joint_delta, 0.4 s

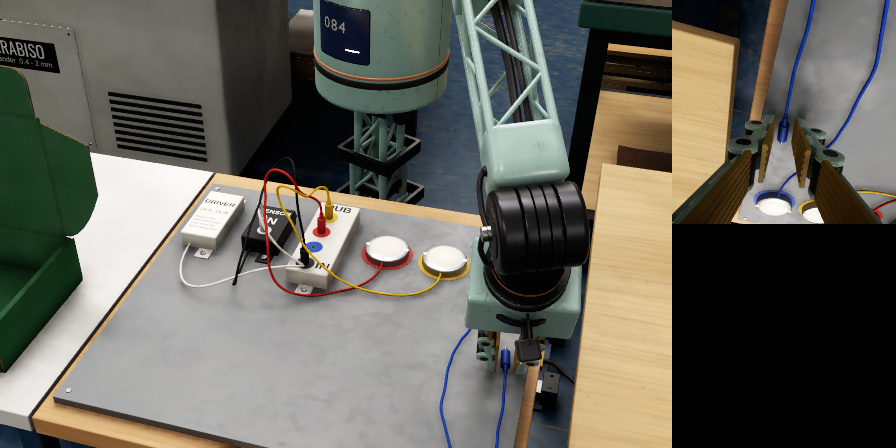R joints -44 78 43 7 82 14, 679 673 28, -37 -19 -91, 46 -89 0, 22. Torso joints 241. Base. Camera 1480 1013 853, -64 -49 -59, -61 80 -1

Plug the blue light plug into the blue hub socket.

R500500502500498500492 B500500500
